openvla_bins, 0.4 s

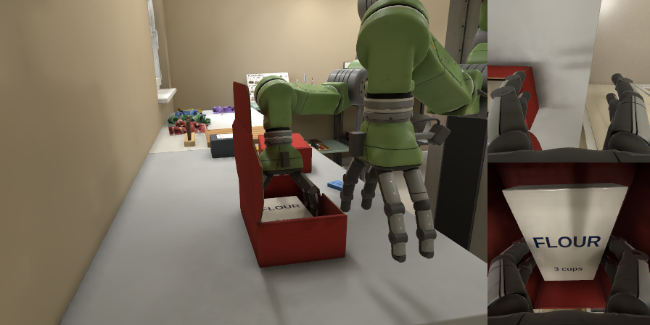R 86 112 715, 8 100 2, 99 -8 13, 104, tips 18 -62 148, 18 58 147, -18 58 147, -18 -61 147. L 196 86 479, 5 96 27, 15 26 -95, 126, tips 18 74 146, 18 -74 146, -18 -73 146, -18 74 146. Base. Camera 346, -4 -96 -28

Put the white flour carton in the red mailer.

129 132 129 128 128 128 230 128 119 127 128 144 127 128 144 127 128 111 126 128 128 128 128 128 128 255 128 128 128 128 128 128 128 128 128 128 128 128 128 128 128
